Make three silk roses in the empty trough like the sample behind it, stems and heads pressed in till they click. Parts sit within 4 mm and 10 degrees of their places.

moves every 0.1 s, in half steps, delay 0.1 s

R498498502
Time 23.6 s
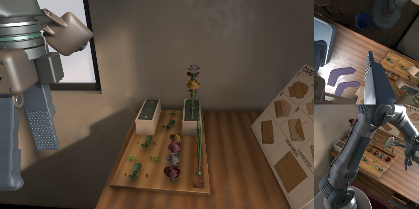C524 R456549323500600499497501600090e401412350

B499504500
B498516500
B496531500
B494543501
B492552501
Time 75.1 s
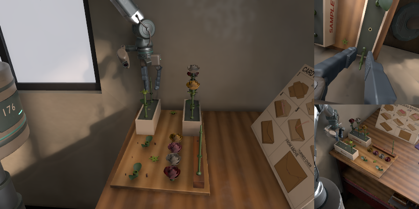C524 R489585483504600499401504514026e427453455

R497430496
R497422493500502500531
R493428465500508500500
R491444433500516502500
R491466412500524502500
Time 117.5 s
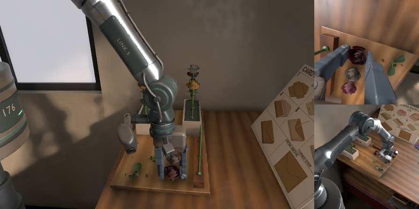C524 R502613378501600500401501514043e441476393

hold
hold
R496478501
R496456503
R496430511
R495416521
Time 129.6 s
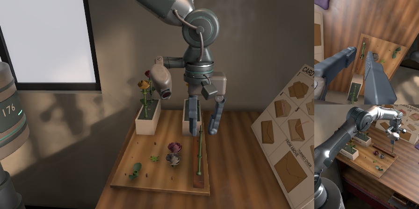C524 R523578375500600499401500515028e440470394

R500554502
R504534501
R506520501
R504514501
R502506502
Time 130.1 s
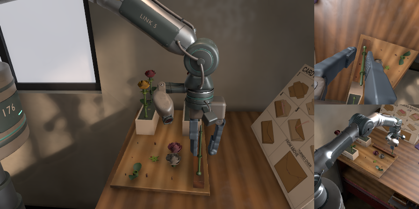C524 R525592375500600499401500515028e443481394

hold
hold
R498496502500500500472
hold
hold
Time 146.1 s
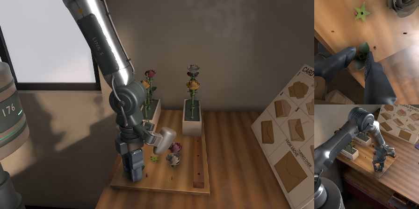C524 R481616379500600500557499418028e438467391

hold
hold
R499498502500500500488
hold
hold
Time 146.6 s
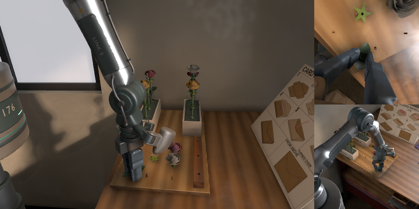C524 R481616380500600499556499417018e439467391

hold
hold
hold
R499484502
R498466503
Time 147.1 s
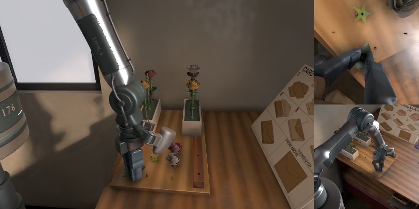C524 R481616380500600500556499417016e439467391

R499444516500496500500
R499432533500490500500
R504424551498484499500
R505424561498482499500
R505426568500478500500
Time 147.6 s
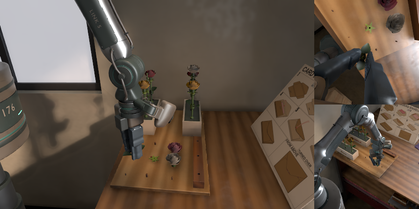C524 R482600388501600499563498422016e435455397

R505428571500476500500
R507432571500476500500
R508434572500476500500
R507438573502474499500
R506440573502472499500
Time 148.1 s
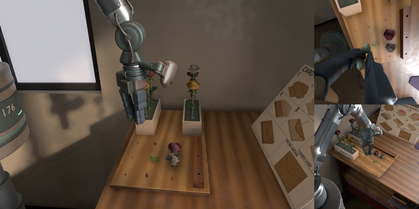C524 R484581407502600498579497438016e428441410

R507440573502472499500
R507442573502474499500
R506444574502474499500
R507446576501472497500
R507446579501474497500
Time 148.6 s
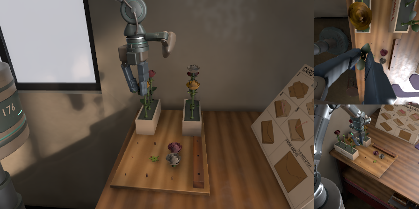C524 R487566427504600500592496461016e421432421

R506448580502474499500
R509452583502476499500
R509454586502476500500
R508462590502478500500
R508472590502480498500
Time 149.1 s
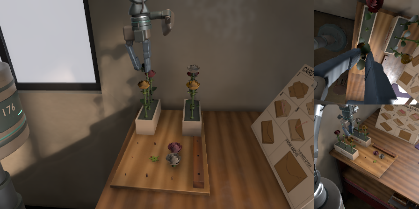C524 R489553450505600501598495483016e416427431

R507502576502484498500
R505528558502488500500
R502538530502492500500
R500532508
R496516496
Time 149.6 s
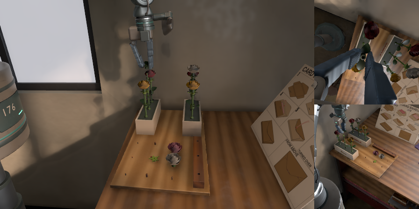C524 R491558466505600502600495495016e418432441

R496504494
hold
R498498498
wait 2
R498496496
R496498494
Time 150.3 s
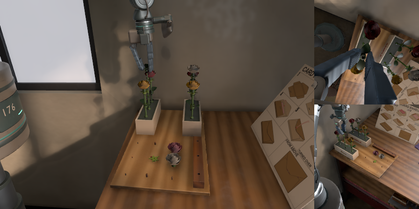C524 R491559466506600502600495495016e419433441

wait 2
R498496498
hold
R500498498500500498500
R502504498502500496500
R500510498504500494500
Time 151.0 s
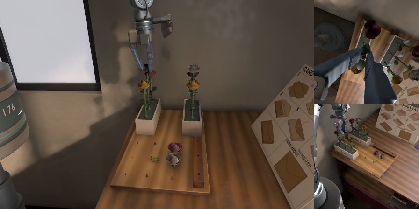C524 R491559465506600502600494495016e419433440

R498514498504502496500
R498514496506500498500
R498516496506500500500
R498514494504500500500
R498510496504500498500
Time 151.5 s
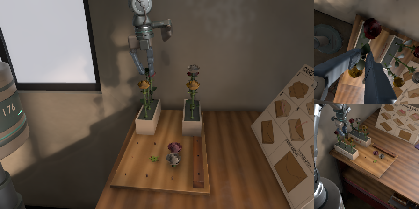C524 R492564465508599507600492494016e420434439

R496506498508500499500
R496504500512500501500
R498500500512500499500
R498500500510500499500
R498502502
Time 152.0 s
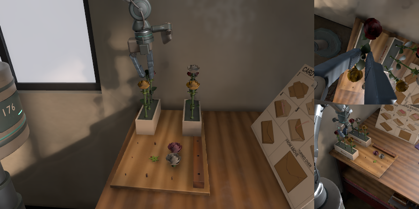C524 R491566465509599514599492494016e421435437

hold
R498504502
hold
hold
hold
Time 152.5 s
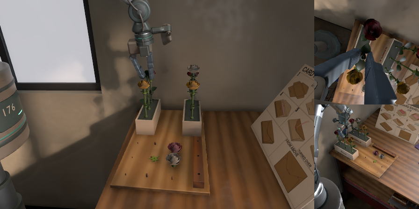C524 R491567465509598516599492494017e422435437

hold
R498498500496500500500
R498502500492500499500
R498504500490500501500
R498506498490500501500
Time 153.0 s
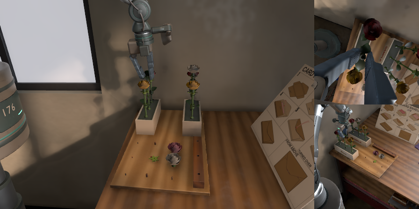C524 R492567465509599514599492494018e422436438

R498504498490500499500
R498504498490500499500
R498504498490500499500
R498506498492500499500
R498506498492500499500
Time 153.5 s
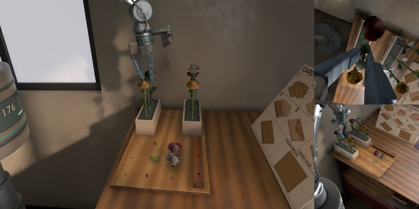C524 R492569465509600504599491495018e422438441

R498510498492500501500
R498526498
R498544498
R496552498500500502500
R496548498
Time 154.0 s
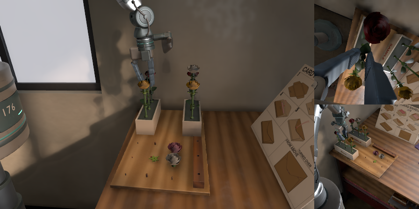C524 R492576465508600499600492495018e425443444

R498536498
R498522498
hold
R496500498
hold
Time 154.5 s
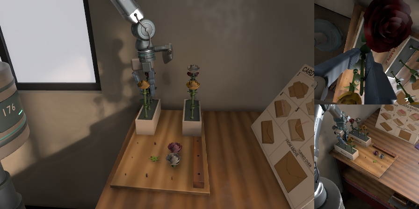C524 R492585465507600499600493495018e428449445

hold
R498498498500500500512
hold
hold
hold
